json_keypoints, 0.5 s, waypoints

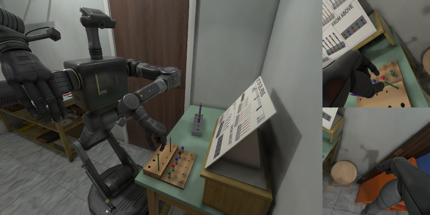R 370 -363 436, 0 0 -100, 100 0 0, 96, tips 15 -12 123, 21 106 124, 4 106 125, -13 107 122, -28 104 102. L 470 -77 165, 8 3 -100, -93 -36 -8, 7, tips 15 -31 125, 16 -63 125, 6 -43 74, -10 -40 66, -21 -39 59. Base. Camera 797 -464 589, -56 72 -42, 79 61 -2
{"right": {"points": [370.8, -363.5, 555.7, 312.4, -363.1, 435.9, 428.4, -363.1, 435.5], "thumb": [14.9, -12.1, 123.1], "index": [21.1, 105.7, 124.2], "middle": [3.9, 106.3, 125.3], "ring": [-12.5, 106.7, 121.6], "little": [-28.2, 104.4, 102.2]}, "left": {"points": [460.5, -80.1, 284.6, 457.0, -81.5, 163.9, 482.4, -71.6, 166.2], "thumb": [15.3, -30.7, 124.7], "index": [15.8, -62.7, 125.1], "middle": [6.3, -43.3, 73.8], "ring": [-9.9, -40.2, 66.2], "little": [-21.0, -38.9, 59.3]}, "base": [0.0, 0.0, 0.000]}

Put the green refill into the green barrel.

{"left": {"points": [460.8, -78.9, 243.6, 457.2, -80.3, 122.9, 482.8, -70.3, 125.2], "thumb": [15.4, -30.3, 124.7], "index": [15.6, -62.7, 125.1], "middle": [6.3, -43.3, 74.0], "ring": [-10.2, -40.2, 65.6], "little": [-20.7, -39.0, 59.4]}, "base": [-0.1, -0.1, 0.000]}
